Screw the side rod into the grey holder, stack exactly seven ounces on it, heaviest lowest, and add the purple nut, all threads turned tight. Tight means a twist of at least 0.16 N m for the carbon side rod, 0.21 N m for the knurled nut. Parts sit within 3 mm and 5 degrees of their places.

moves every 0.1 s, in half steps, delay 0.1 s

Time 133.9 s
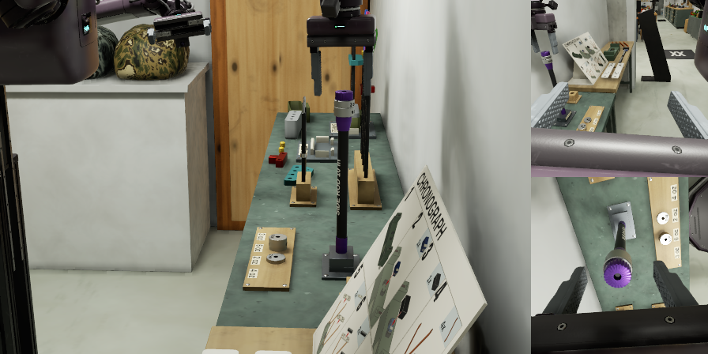C517 R532560583505600500402505520073e458482560 L453546679510507401401514491110e366546761

R471470498500500467500
R461480499499500464508
R458486499500500462500
R457488501500498462509
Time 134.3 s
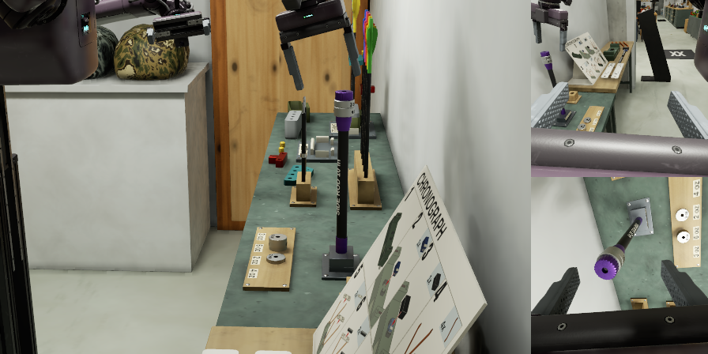C517 R525555583530595498407530521090e446480543 L453546679510507401401514491110e366546761

R454490502499500464500
R454488502498500466508e445516452
R457486501498500466500e448518458
R457488501500500467503e453524461
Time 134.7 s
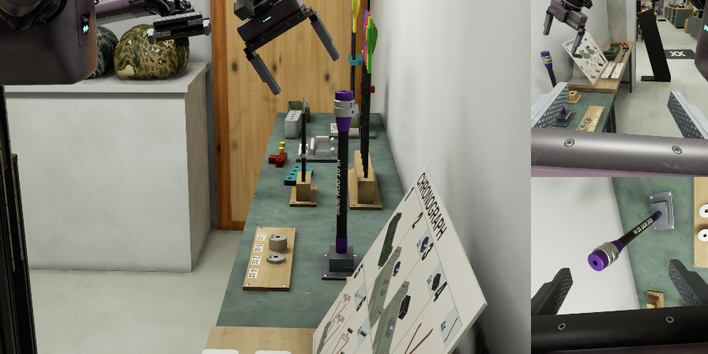C517 R516552583556583498419555520107e432484529 L453546679510507401401514491110e367546761

R466490502500498474500
R478492501499498483500
R488498500500500493500
hold
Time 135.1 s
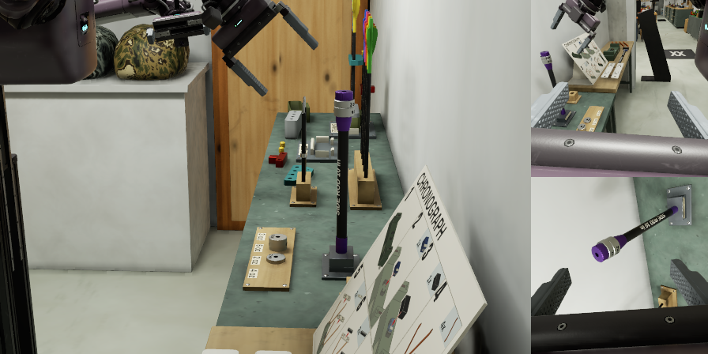C517 R509550584570572498430568520110e424489522 L453546679510507401401514491110e367546761

hold
hold
hold
hold
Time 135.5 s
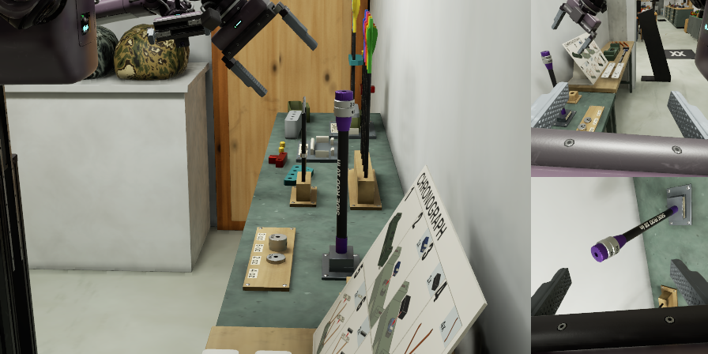C517 R509550584569572498430568520110e424489522 L453546679510507401401514491110e367546761

hold
hold
hold
hold
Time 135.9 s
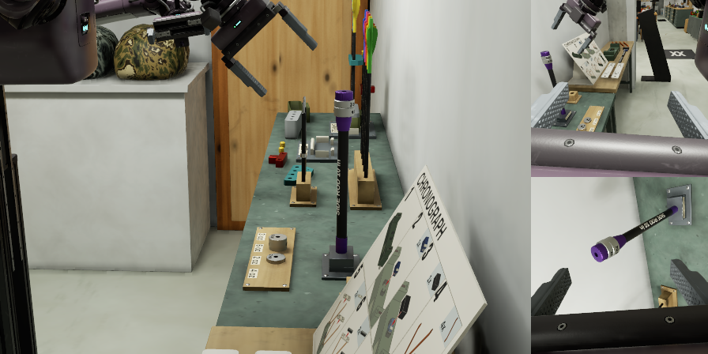C517 R509550584569572498430568520110e424489522 L453546679510507401401514491110e367546761

hold
hold
hold
hold
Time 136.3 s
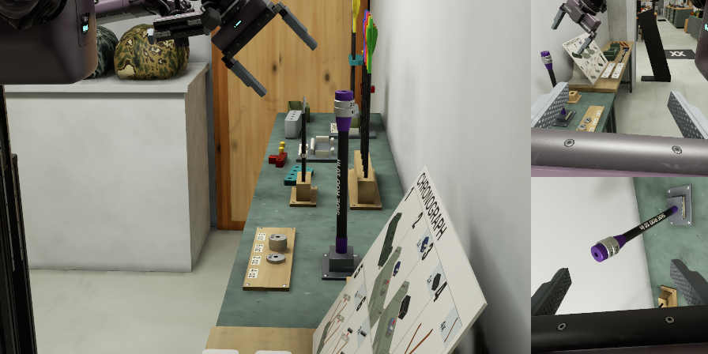C517 R509550584569572498430568520110e424489522 L453546679510507401401514491110e367546761

done
